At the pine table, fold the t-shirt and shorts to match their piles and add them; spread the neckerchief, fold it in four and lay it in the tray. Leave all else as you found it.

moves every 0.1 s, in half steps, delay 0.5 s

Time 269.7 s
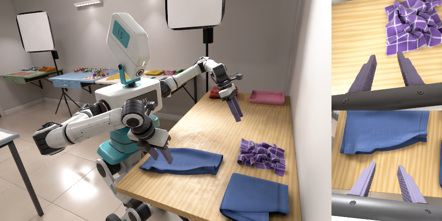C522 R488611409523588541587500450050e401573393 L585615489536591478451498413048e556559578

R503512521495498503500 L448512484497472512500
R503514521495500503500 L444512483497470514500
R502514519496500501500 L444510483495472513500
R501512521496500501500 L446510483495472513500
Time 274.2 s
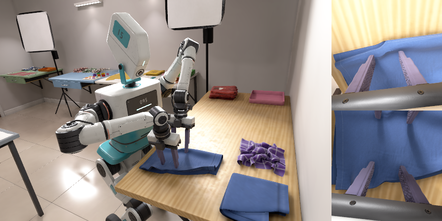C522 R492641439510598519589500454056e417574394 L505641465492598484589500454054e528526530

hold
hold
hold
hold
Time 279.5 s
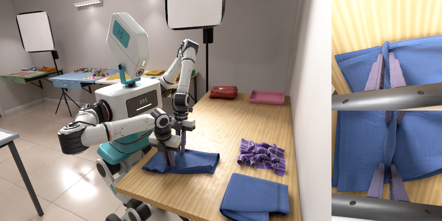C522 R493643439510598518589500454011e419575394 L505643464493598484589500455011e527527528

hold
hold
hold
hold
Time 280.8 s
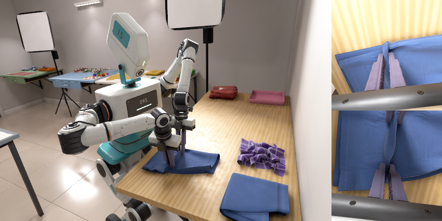C522 R493640439510598519589500454008e419574394 L506640464493598484589499455011e527526530

R505430495497500495500e496464509 L505430497497500495500
R508430492496500493500 L508430494496500493500
R510430490496500493500 L510430490496500491500
R513432487494500490500 L514432485494500488500
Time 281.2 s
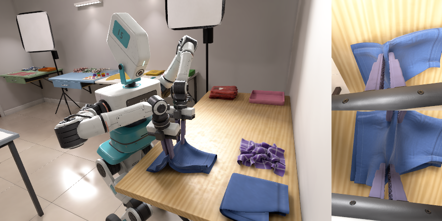C522 R493625439513598517589497454008e417568395 L506625464495598483589497454011e526522539

R519434482493500486500 L519434482493500486500
R527438473491500484500 L525438473492500482500
R533446464490500481500 L533446463492500482500
R539454456490500479500 L539456456490500481500
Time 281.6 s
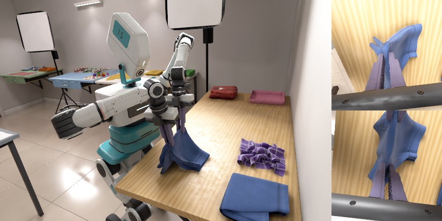C522 R495609437517597514589491455008e416561397 L508609462500598480589491454011e522518545

R543462448490500479500 L544462451488500479500
R545468447490500481500e495492503 L545466447490500479500
R547472447490502481500e500494502 L546472445490500481500
R548476445490500481500 L548478445490500483500
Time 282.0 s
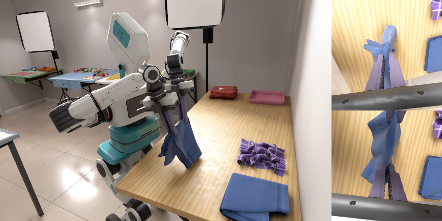C522 R500596431529595508587477456007e415557399 L513595456512596475587478455010e517516546

R548480445490500481500 L549480446490500483500
R550482444490500481500 L550482444490500481500
R551486446490500481500 L550484444490500481500
R551490446490500483500 L551490446490500481500
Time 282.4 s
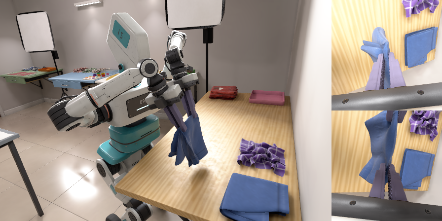C522 R510588420543590502582462458007e415556399 L523588445525591468582462457010e513515540

R553492447491500484500 L553494447490500481500
R555494447492500482500 L553496449491502484500
R555496447490502481500 L555496449491500484500
R555498449491502484500 L555496449491500484500
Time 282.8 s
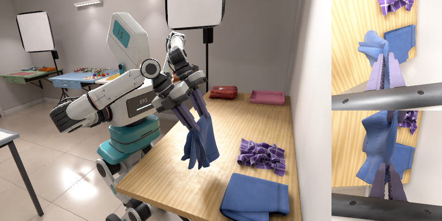C522 R521584408555584496576448461007e417558399 L534584432537585462576449461009e511517532

R554496451491500484500e518510502 L555496449491500484500e512526466
R554496451491500484500 L556498451491500484500e522530466
R556498453491500484500 L556498453491500486500e526534467
R558498454493500486500 L556498453491500486500e532538468
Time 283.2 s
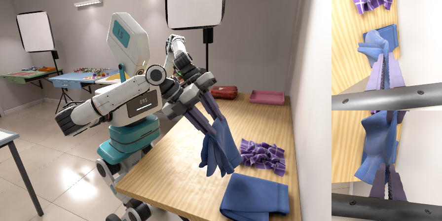C522 R534583396565576490569437465007e421561398 L546583420547577456569437464009e511520524

R559500456493500486500 L558500454493500486500e538544470
R559504458493500486500 L559504456493500488500e538546470
R557508460494502488500 L558508460493500488500e535550471
R551510465494502490500 L551510465494500488500e530550476
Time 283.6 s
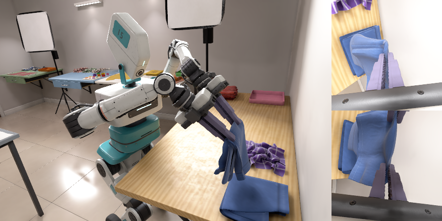C522 R546582385573567486561427469007e426564399 L559582409556568452561428468007e515527516

R546510470496500491500 L546510472496500491500e523544479
R534508477497500493500 L534508477496502493500e516532483
R524504485497500495500 L522506485e509522490
R512502494 L512502494499500498500e503512495
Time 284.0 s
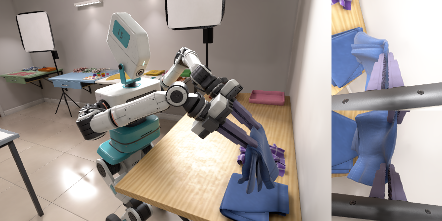C522 R559583375579560483554421472007e436567402 L572583399561560449554421472007e523538509

R502500499499502498500 Le500502498
hold
L498498500
hold
